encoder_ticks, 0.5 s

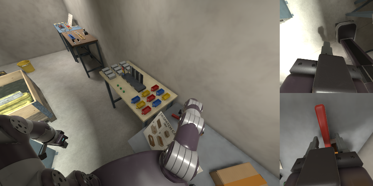R joints 46 87 12 45 1 37 -87, 410 -547 38, 0 1 -100, 64 -77 0, 57. L joints 33 -4 61 91 0 32 -54, 327 361 293, 1 0 -100, -35 -94 0, 0. Torso joints 866. Base. Camera 19 -22 962, 66 -18 -73, -26 -97 0
2571,3037,2182,2554,2057,2467,1062,57,2426,2005,2737,3081,2053,2413,1435,0,866,0,0,2048

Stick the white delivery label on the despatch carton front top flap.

2571,2905,2220,2655,2056,2460,1063,57,2427,2004,2737,3082,2053,2413,1434,0,866,0,0,2048
